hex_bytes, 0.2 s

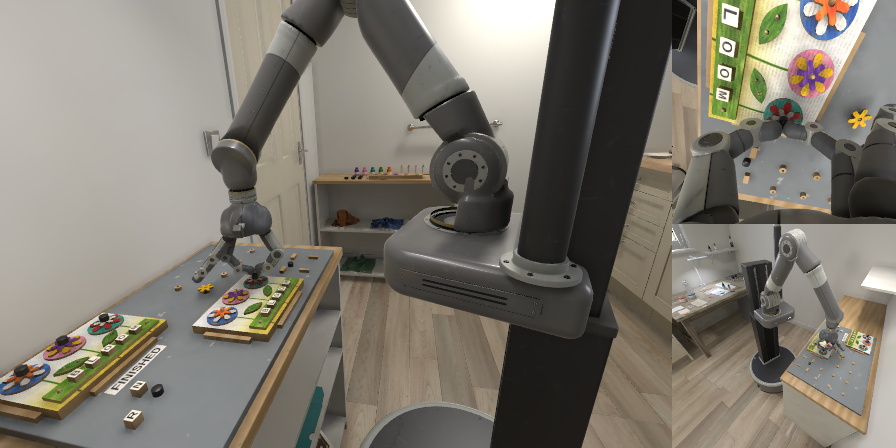R -214 338 663, 0 100 0, -100 0 -4, 1, tips 0 -15 158, 30 122 159, 0 9 160, -30 120 161. Base. Camera 401, -2 32 95, 100 5 0

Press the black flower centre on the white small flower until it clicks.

7F2801861800800800FFE800832803800800800800800800800800800800800800
